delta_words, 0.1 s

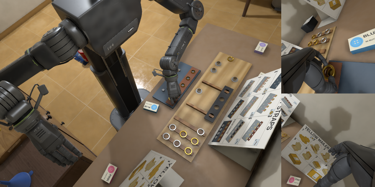R -297 495 155, 0 100 0, 73 0 -68, 81, tips 13 -10 103, 18 89 104, 3 90 105, -11 90 102, -24 88 86. L 14 879 490, 0 100 1, -12 -1 99, 18, tips 14 -18 91, 14 -59 92, 6 -38 53, -9 -36 47, -18 -35 42. Base. Camera 1690, -15 84 52, 99 17 0

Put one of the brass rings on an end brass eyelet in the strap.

R right 0 tipaway 0 L down 10 near 1 close 15t500494498i501507497r500501501l500500500 B500500500
